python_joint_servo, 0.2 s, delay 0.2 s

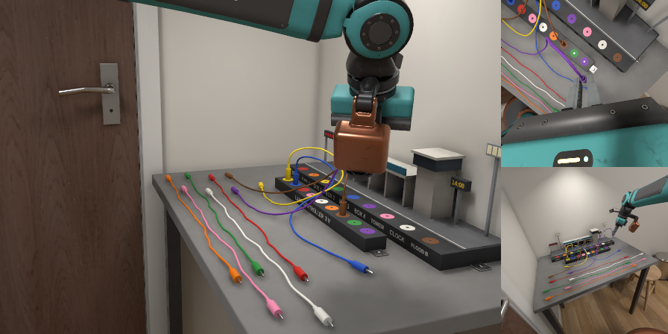R joints 17 2 99 22 72 105, 705 -113 162, 24 30 -92, 79 -61 0, 10. Camera 292 -757 342, 31 92 -25, 95 -32 1
arm.servo_j([0.295, 0.040, 1.725, 0.384, 1.248, 1.831])
arm.gripper.move(0.010)

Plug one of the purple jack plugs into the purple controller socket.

arm.servo_j([0.276, 0.046, 1.728, 0.412, 1.223, 1.859])
arm.gripper.move(0.000)
